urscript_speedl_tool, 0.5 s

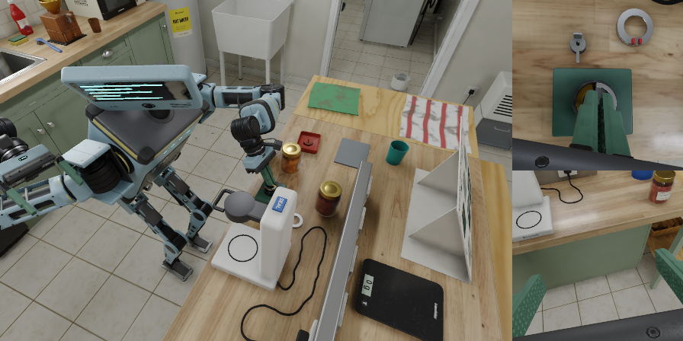R -489 567 454, 69 53 -48, -50 -13 -86, 110. L 48 760 666, 39 88 -27, -57 0 -82, 3. Base. Camera 847, 0 73 69, 100 0 0

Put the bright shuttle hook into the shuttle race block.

speedl(in_tool([0.000, 0.000, 0.000, 0.00, 0.00, 0.00]), a=5) # right
rq_move(0) # right
speedl(in_tool([-0.003, -0.002, 0.010, -0.05, -0.22, -0.03]), a=5) # left
rq_move(255) # left
set_base([0.000, 0.000, 0.000])
